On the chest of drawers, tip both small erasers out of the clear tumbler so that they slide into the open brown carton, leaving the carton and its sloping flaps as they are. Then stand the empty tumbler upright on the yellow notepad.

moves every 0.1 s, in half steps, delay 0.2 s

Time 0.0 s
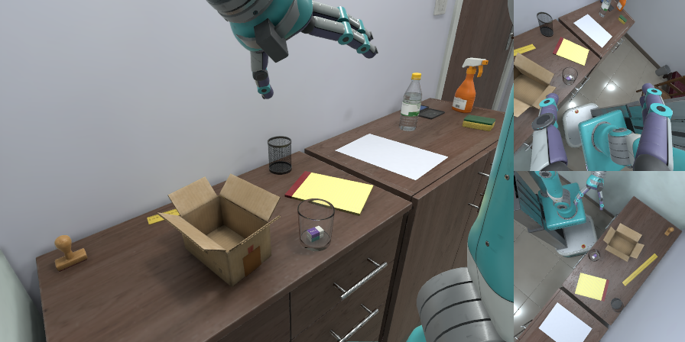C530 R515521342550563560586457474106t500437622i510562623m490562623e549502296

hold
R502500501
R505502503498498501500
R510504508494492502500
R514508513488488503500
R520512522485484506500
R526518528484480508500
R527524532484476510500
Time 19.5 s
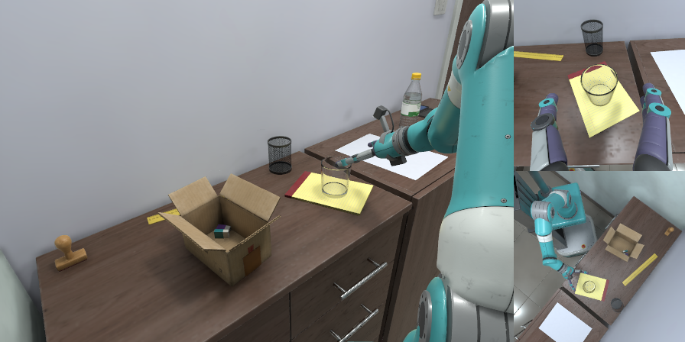C530 R557588421450555567580500560106t500436622i510563623m490563623e567516336

R503484497
hold
R500500500
hold
hold
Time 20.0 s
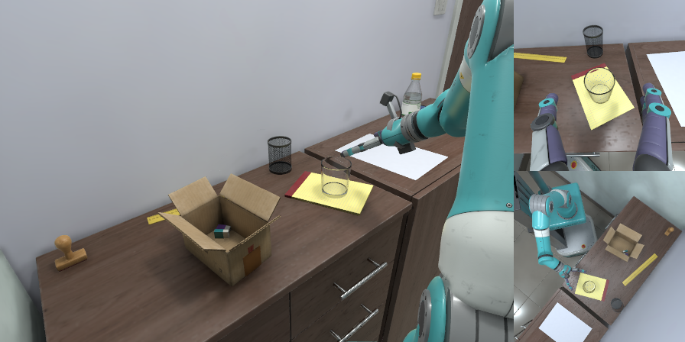C530 R558584420450556566580500560106t500436622i510563623m490563623e566514333

hold
hold
hold
hold
hold
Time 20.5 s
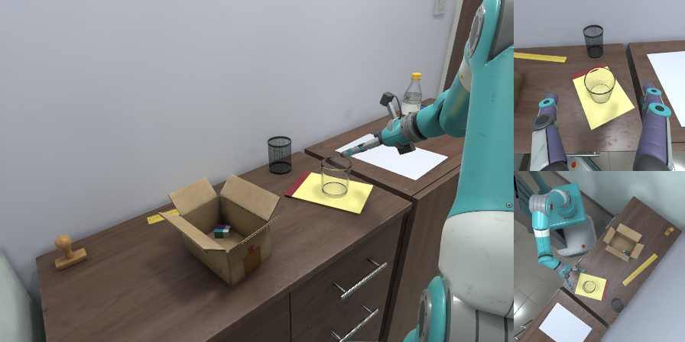C530 R558584420450556566580500560106t500436622i510563623m490563623e566514333

hold
hold
hold
hold
hold
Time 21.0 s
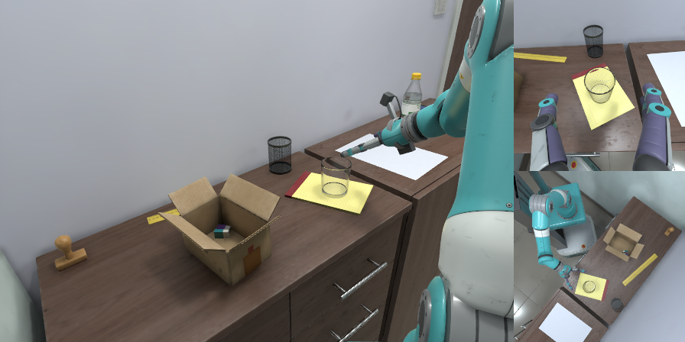C530 R558584420450556566580500560106t500436622i510563623m490563623e566514333

done
